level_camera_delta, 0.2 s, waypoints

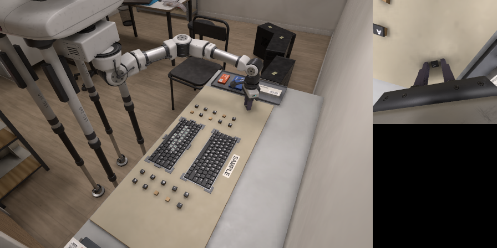R 276 785 898, 1 100 0, -13 1 99, 30. Base. Camera 807, -4 71 70, 100 5 0

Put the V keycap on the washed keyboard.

R500500500500500500484 B500500500
